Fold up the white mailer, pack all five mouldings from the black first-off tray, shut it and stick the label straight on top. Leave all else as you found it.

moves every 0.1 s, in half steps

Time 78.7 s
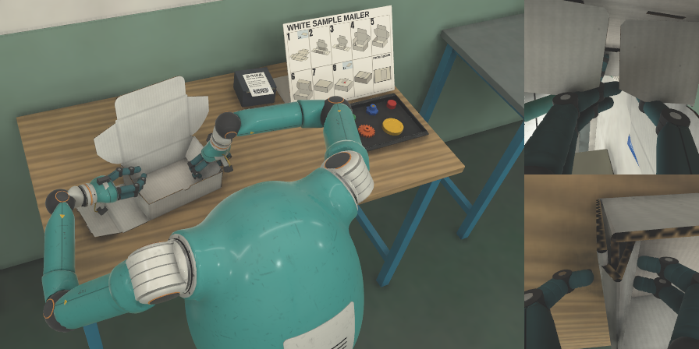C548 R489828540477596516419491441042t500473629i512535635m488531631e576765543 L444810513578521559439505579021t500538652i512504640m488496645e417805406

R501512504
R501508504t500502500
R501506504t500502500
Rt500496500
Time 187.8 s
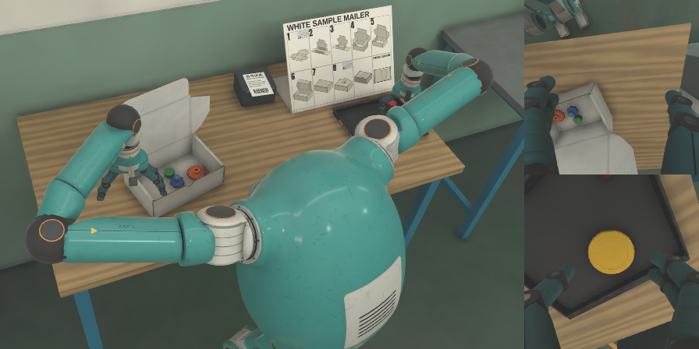C548 R645816603500600500599500487090t500446645i512553646m488553647e658722538 L446776473500600500403500476126t500576646i512426647m488426647e423729403

R501514504t500501500m500499500
R501530506
R501538504
R500540502
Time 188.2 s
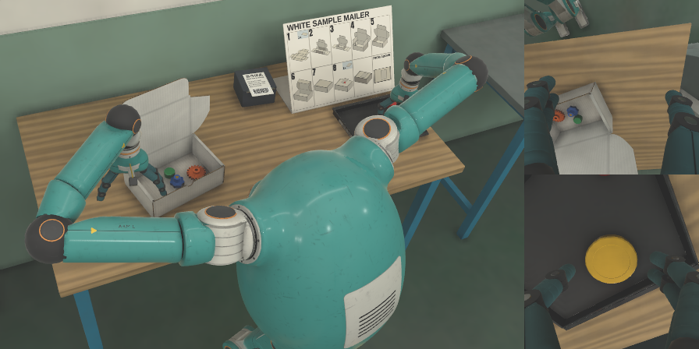C548 R645822604500600500599500488089t500447645i512553646m488552647e656722542 L446776473500600500403500476126t500576646i512426647m488426647e423729403

R502534500
R502524500
R500514500
hold
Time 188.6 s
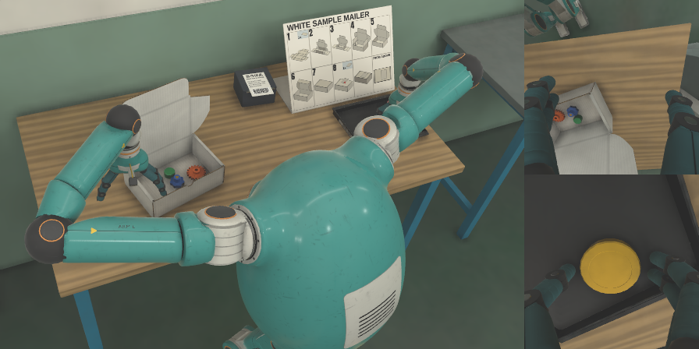C548 R645827604500600500599500487089t500447645i512553646m488553646e653723545 L446776473500600500403500476126t500576646i512426647m488426647e423729403

Ri500499500
hold
Rt500504500i500495500m500495500
Rt500505500i500494500m500494500
R500504500
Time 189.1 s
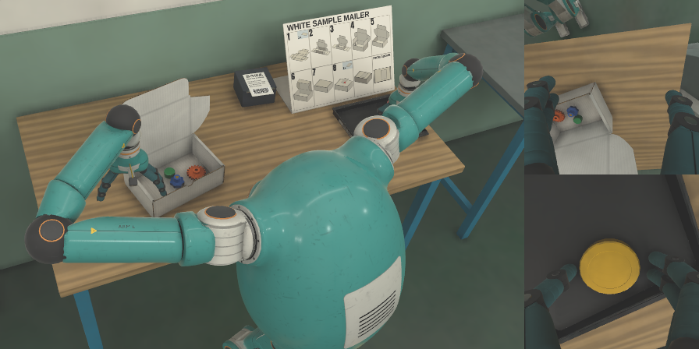C548 R645827604501600500599499488084t500449645i512551646m488551646e653723545 L446776473500600500403500476126t500576646i512426647m488426647e423729403

Ri500494500m500494500
Rt500502500i500493501m500494501
Rm500494501
Rt500503500i500494501m500494501
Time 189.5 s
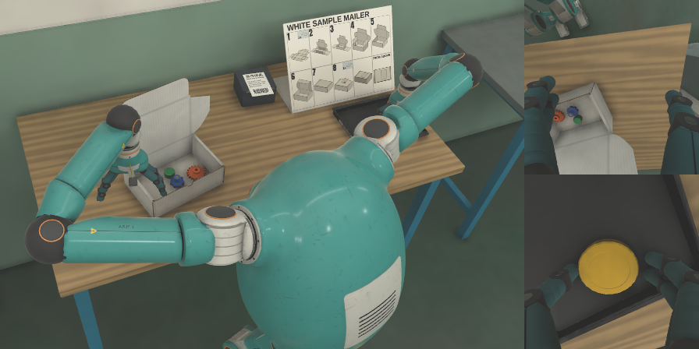C548 R646827604501600500599499487078t500452645i512547646m488547646e653723545 L446776473500600500403500476126t500576646i512426647m488426647e423729403

Rt500503500
Rt500503500i500495500m500495500
Ri500495500m500495500
Rt500503500i500495500m500495500
R496504499t500505500i500495500m500495500
